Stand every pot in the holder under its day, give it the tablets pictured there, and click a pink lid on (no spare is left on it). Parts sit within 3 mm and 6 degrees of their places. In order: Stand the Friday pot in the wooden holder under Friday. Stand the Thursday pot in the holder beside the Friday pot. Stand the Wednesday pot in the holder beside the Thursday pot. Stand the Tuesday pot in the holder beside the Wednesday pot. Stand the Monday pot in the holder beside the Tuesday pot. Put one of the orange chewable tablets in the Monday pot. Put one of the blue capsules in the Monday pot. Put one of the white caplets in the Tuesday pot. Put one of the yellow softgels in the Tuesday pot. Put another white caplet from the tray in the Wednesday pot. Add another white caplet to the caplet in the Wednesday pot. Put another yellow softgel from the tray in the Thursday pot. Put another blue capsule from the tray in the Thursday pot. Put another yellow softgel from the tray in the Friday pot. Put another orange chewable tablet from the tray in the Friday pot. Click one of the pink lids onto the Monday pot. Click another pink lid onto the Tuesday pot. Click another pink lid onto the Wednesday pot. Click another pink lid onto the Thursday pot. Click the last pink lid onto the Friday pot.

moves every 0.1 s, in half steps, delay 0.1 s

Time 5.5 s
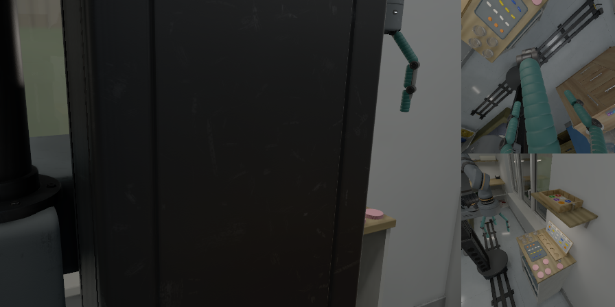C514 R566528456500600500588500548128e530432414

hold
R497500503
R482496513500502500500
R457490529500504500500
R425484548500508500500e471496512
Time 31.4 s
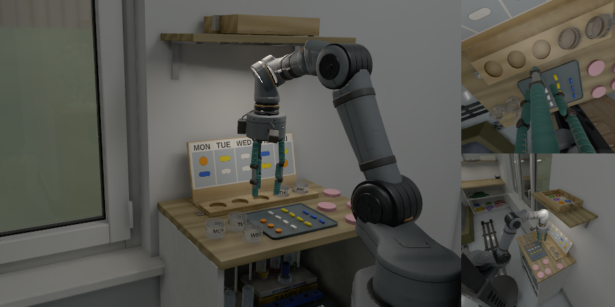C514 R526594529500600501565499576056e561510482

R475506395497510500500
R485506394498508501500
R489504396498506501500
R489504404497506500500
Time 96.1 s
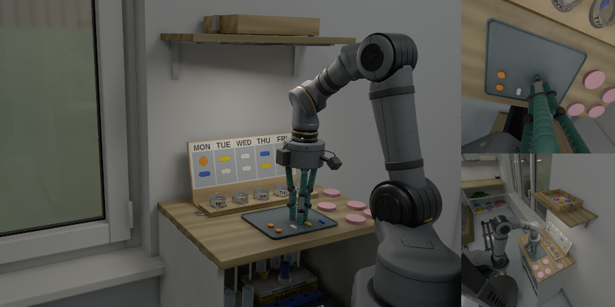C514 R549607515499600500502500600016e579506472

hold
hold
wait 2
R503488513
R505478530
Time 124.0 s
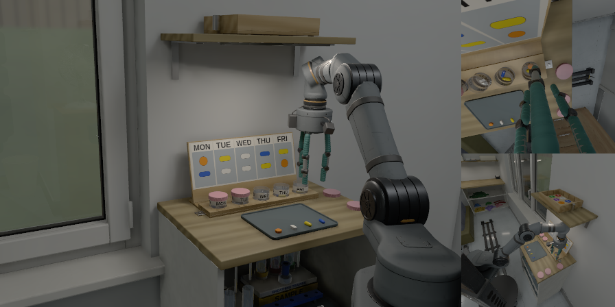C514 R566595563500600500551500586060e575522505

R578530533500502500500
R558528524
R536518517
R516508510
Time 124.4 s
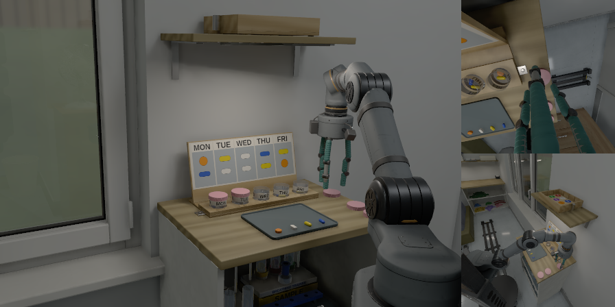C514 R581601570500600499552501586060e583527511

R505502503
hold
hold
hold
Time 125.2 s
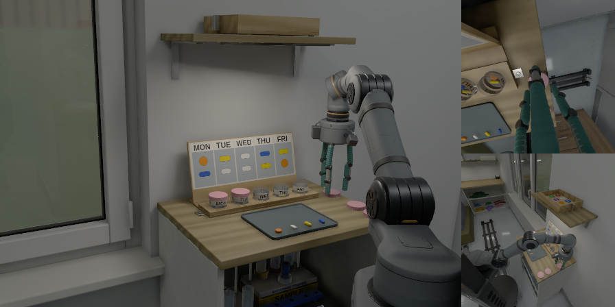C514 R582605570500600500552500586060e585528512

R500516500
hold
hold
R500500500500500500488
R500500500
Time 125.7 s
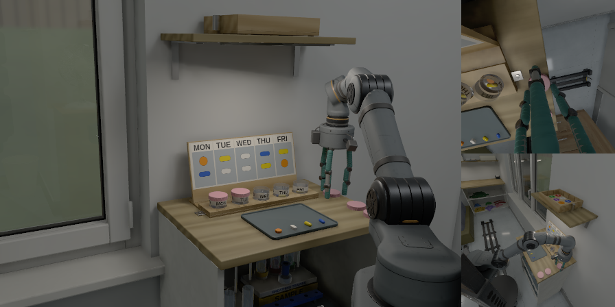C514 R582608570500600500552500586060e585528512

hold
hold
hold
hold
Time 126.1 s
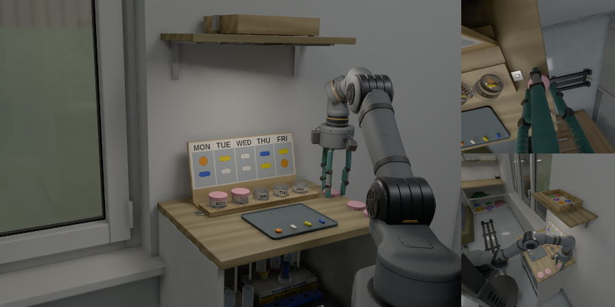C514 R582608570500600500552500586050e585528512

R497484497
R492468491
R479458476
R463456460
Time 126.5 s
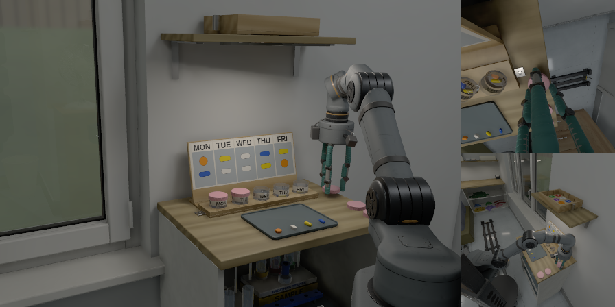C514 R581603569500600500552500585050e584527511

R451456450
R446460449
R438474461
R425490475
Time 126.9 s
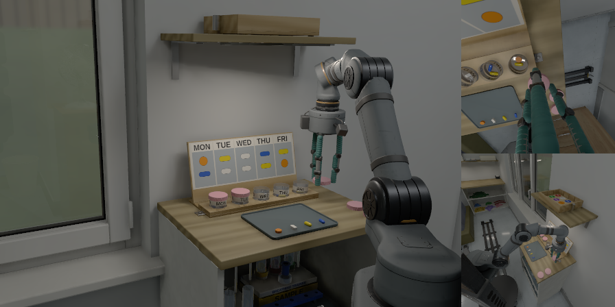C514 R570594559500600501552499585050e579518501

R412500481
R404502480
R401502480
R402504481e452510499
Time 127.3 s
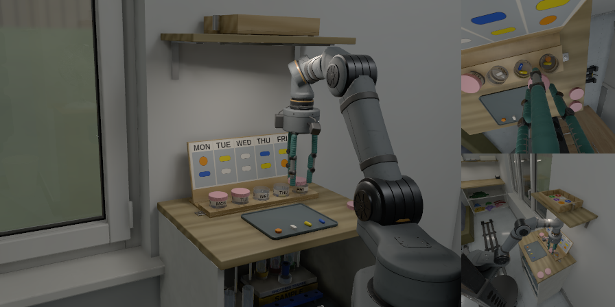C514 R551594554500600500552500585050e569517498

R408504482
R418502484
R436500487
R458502491
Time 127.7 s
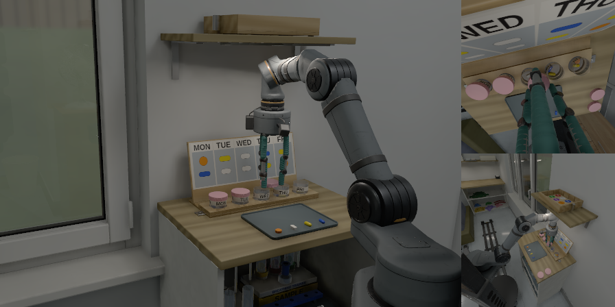C514 R531594550501600500552500586050e558519498

R482508497
R494514500
R500516500
R501514502
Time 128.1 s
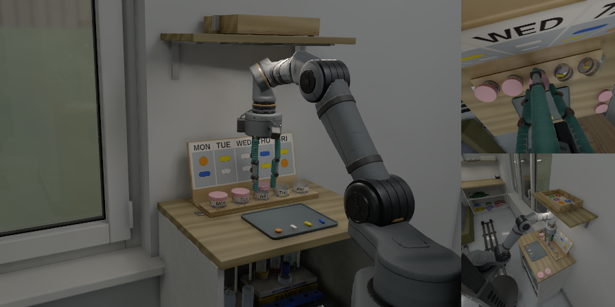C514 R527596549500600500552500586050e555520498

R501514502
R500514500
R500508500
R500502500
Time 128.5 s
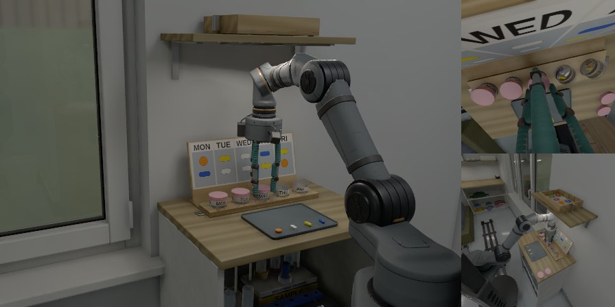C514 R528599550500600500552500585050e555520498

hold
hold
R500504500500500500490
R500506500
R500510500
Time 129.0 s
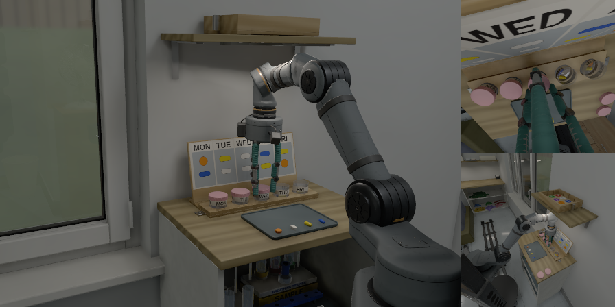C514 R528599550500600500552500586050e555520498

R500514500
R500520500
R500524500
hold
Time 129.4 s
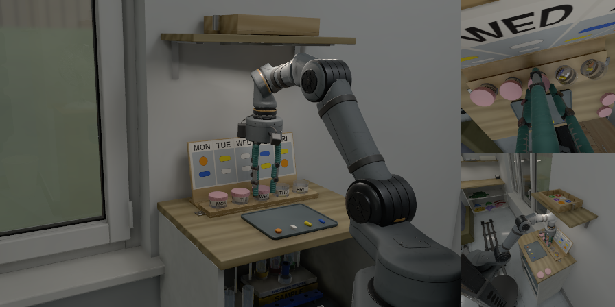C514 R528599550499600501552500585049e555520498

hold
R500510500
R500498500
R500488500
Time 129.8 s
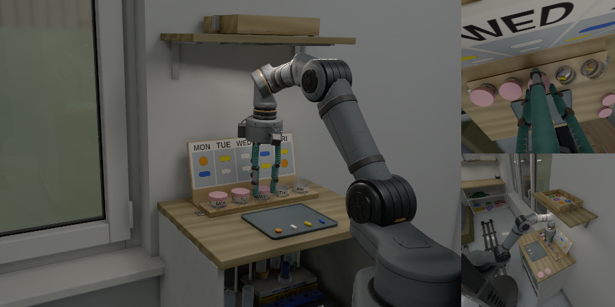C514 R528600550499600501552500586049e555520498

R500480500
hold
R500496500
hold
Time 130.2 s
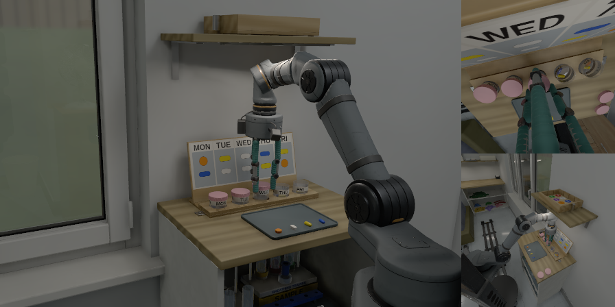C514 R528597549500600500552500585049e555520498

hold
hold
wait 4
R500508500
R500514500
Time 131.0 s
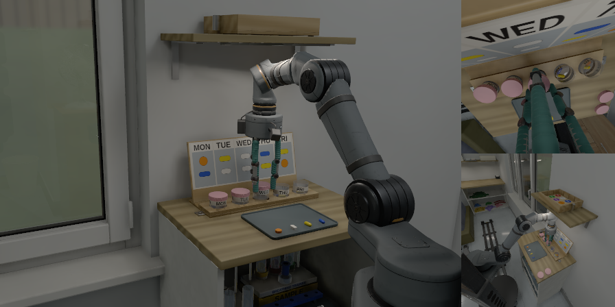C514 R527597550500600500552500586049e555520498

R500516500
R500512500500500500511
hold
R500504500
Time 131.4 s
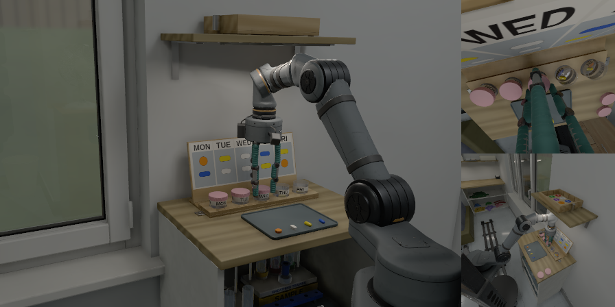C514 R528600549500600500552500585051e555520498

hold
hold
hold
R500482500
R503466500
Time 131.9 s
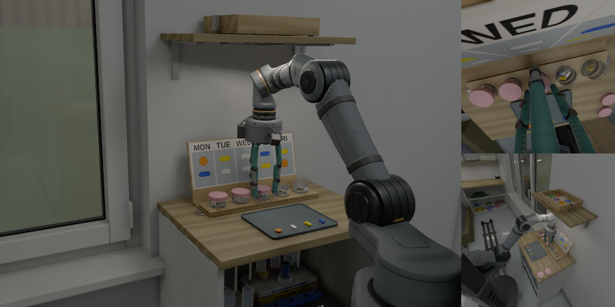C514 R528600550500600500552500586060e555520498

R521470503
R542484509
R571494515
R595498518
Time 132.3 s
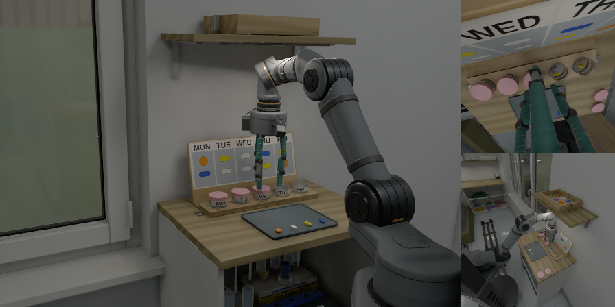C514 R532594550500600500552500586060e557519497

R608500521
R609500522
R610500524
R609500522
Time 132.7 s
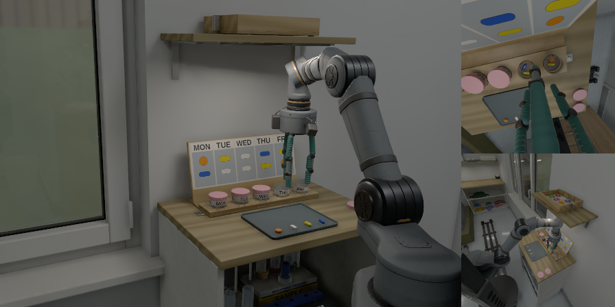C514 R554594555500600500552500586060e570517498

R605500521
R598502516
R580508497
R560514475e542484475
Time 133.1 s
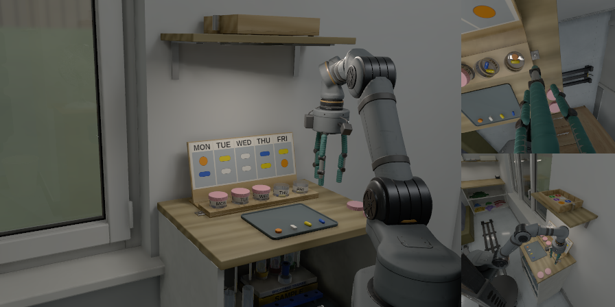C514 R577594559500600500552500586060e582518501

R553522449
R555528435
R543522442
R526514462
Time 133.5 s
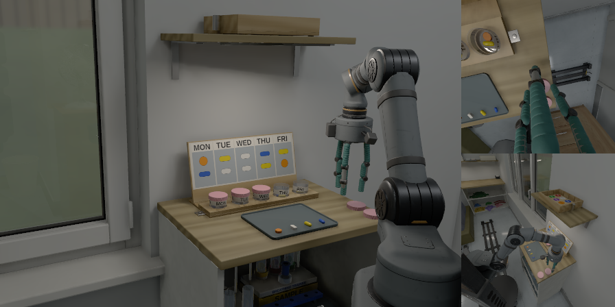C514 R590599549500600500552500586060e591513492

R513508481
hold
hold
hold
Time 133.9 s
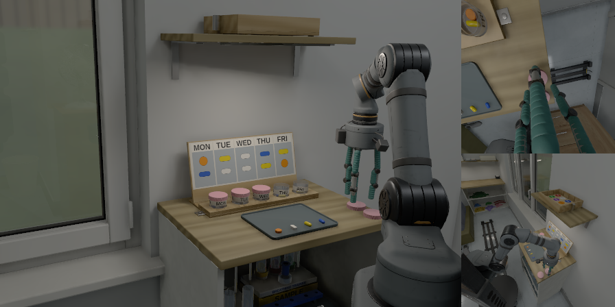C514 R594601544500600500552500586060e593511488

R500514500
R499528498
R500532497
R502526499
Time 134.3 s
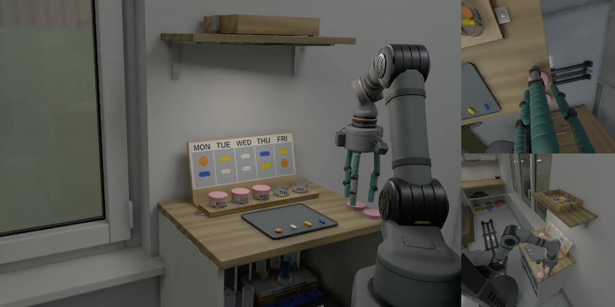C514 R594604544500600500552500585060e593511489

R500514500
R500504500
hold
R500500500500500500488
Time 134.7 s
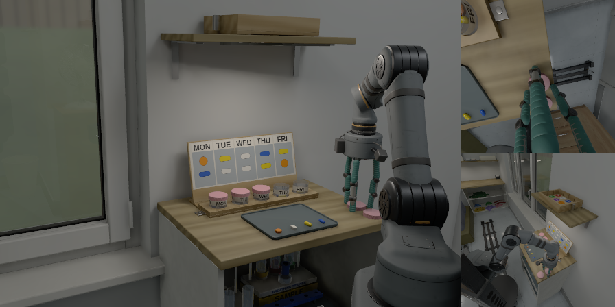C514 R594608544500600500552500586060e593512490

hold
hold
hold
hold
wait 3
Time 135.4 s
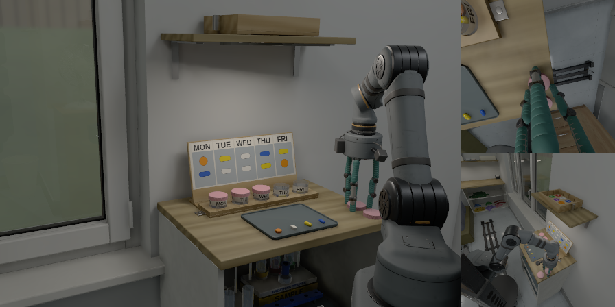C514 R594608544500600500552500586052e593512490

hold
hold
R487488503
R468472509
R441462517
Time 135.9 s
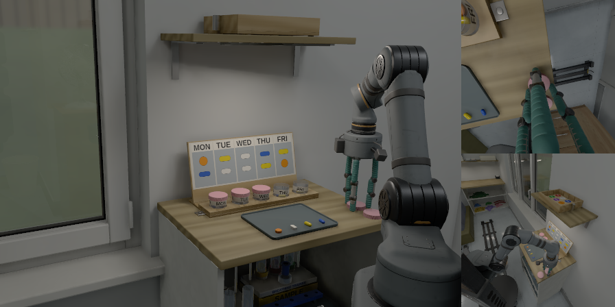C514 R593607544500600500552500585050e593511489

R420458521
R406458526
R402462527
R399472526
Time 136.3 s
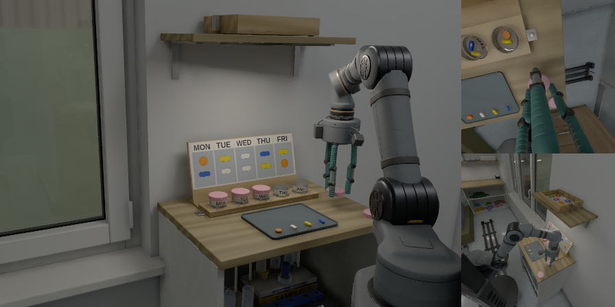C514 R577598549500600500552500586050e584512492

R394484528
R397496528
R404502527
R428504520
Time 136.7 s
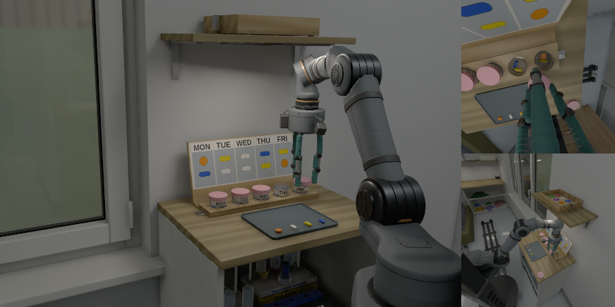C514 R554593555501600499552500586050e570517498

R451504513
R477508507
R493514504
R500516500
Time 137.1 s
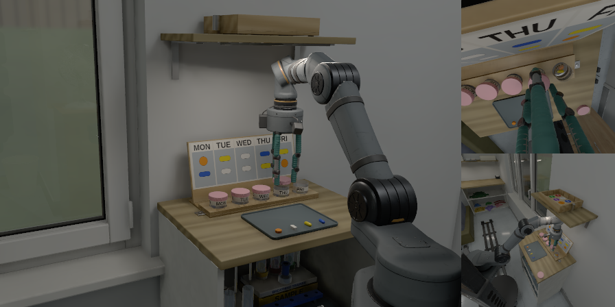C514 R543595558501600499552500585050e562522503

R500514500
R501512502
R500512500
R500508500
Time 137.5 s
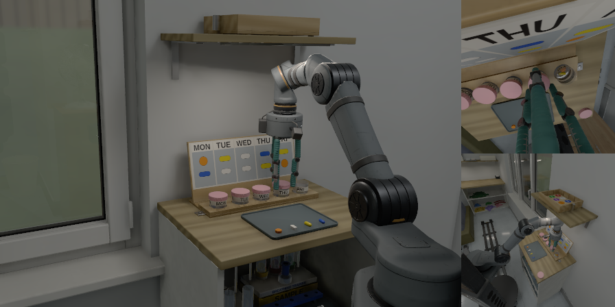C514 R543598558500600500552500586050e562522503

hold
hold
hold
hold
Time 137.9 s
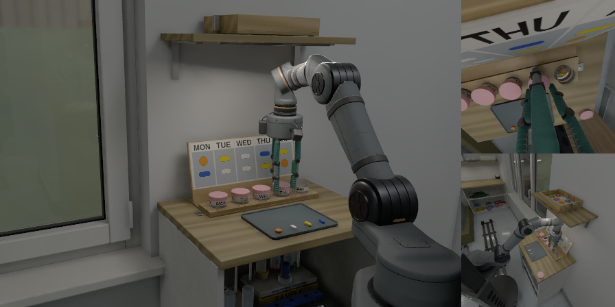C514 R543599558500600500552500586050e562522503

R500504500500500500489
R500506500
R500510500
R500514500
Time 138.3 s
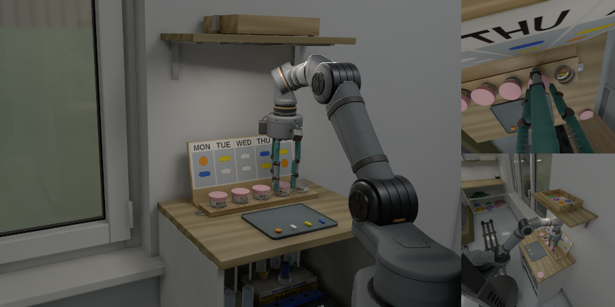C514 R543599558500600500552499586050e562522502

R500520500
R500524500
R500524500
R500522500
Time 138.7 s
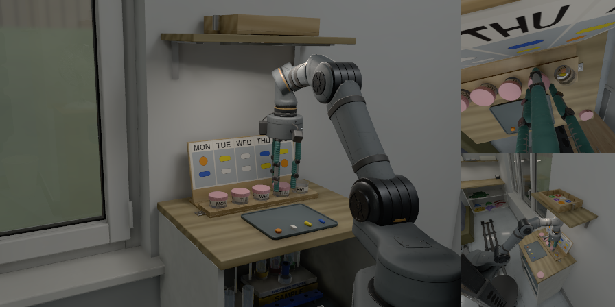C514 R543599558500600501552499585049e562521502

R500512500
R500500500
R499490498
R499482498
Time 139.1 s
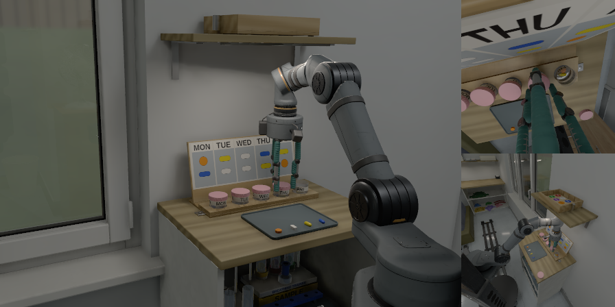C514 R543599558500600500552499586049e562522502

R500484500
hold
hold
hold
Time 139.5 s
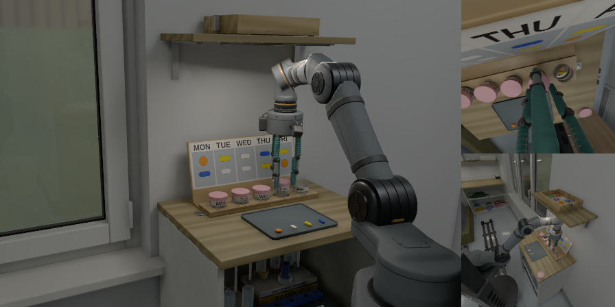C514 R543596558500600500552500586049e562522502

hold
hold
R500508500
R500514500
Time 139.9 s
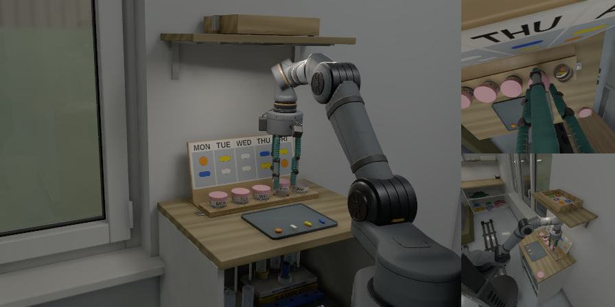C514 R543596558500600500552500586049e562522502

R500514500
R500512500500500500511
hold
hold
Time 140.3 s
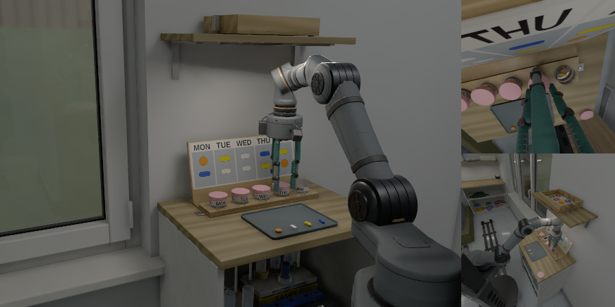C514 R543599558500600500552500586051e562522502

hold
hold
hold
R500484500
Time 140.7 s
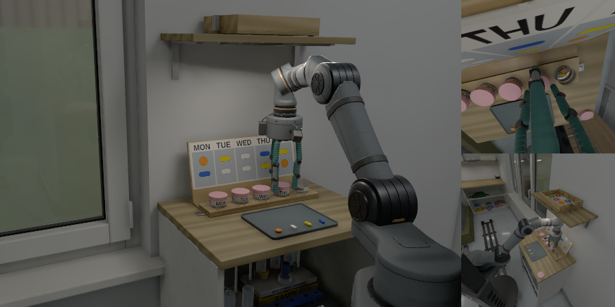C514 R543599558500600500552500586060e562522502

R504472502
R522474505
R545488509
R574496515498498501500
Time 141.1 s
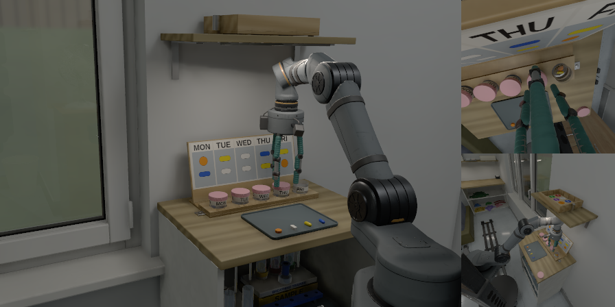C514 R544595558500600500552500586060e563521502

R589500518498496501500e559502510
R588500514500494500500e558500506
R579502503500494500500
R569506475500492500500
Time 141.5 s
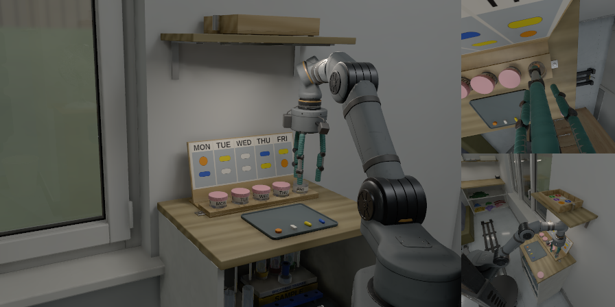C514 R562594561500600500549500587060e574521504

R567510453502492499500
R569512436500492500500
R571514429500492500500
R572514427499492498500
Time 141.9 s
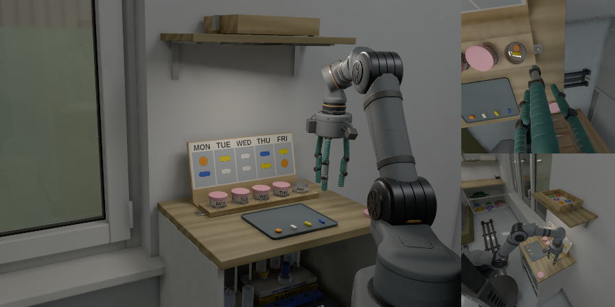C514 R577597552500600500544500590060e584514494

R572514427497492500500
R570514432497494500500
R564512437497496500500
R550510451
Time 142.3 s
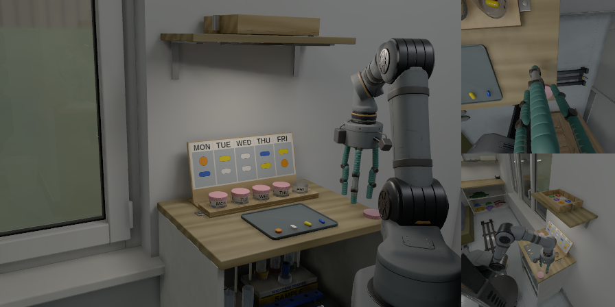C514 R593600537500600501539500592060e593508481

R531506468499500498500
R515504484
hold
hold
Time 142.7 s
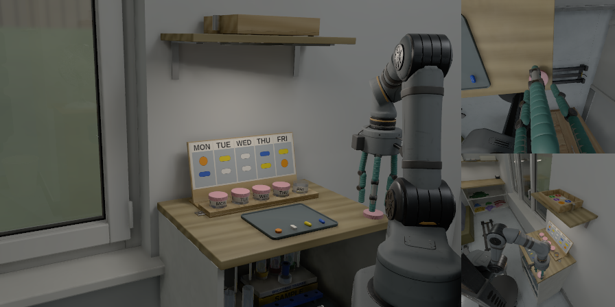C514 R601601529500600500538500593060e597506474

hold
hold
R500512500
R501526502
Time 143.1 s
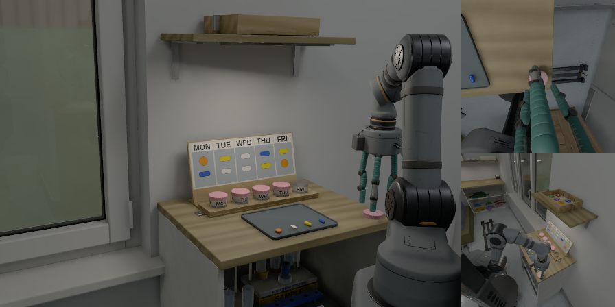C514 R601601529500600500538500593060e597506475

R503530500
R502526499
hold
R500504500
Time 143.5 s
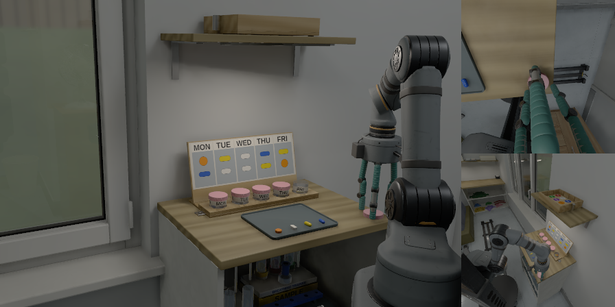C514 R601607529500600500538500593060e597507477

hold
R500500500500500500488
hold
hold
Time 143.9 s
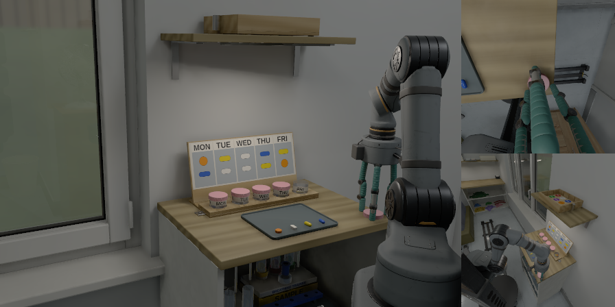C514 R601607529500600500538500593056e597507477

hold
hold
hold
R491490508
R479480518
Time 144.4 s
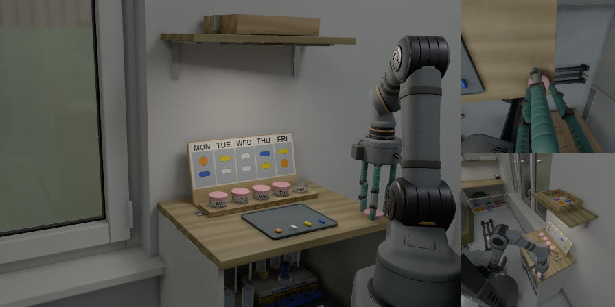C514 R601607529500600500538500593050e597507477

R459476532
R443476547
R432476556
R427474560
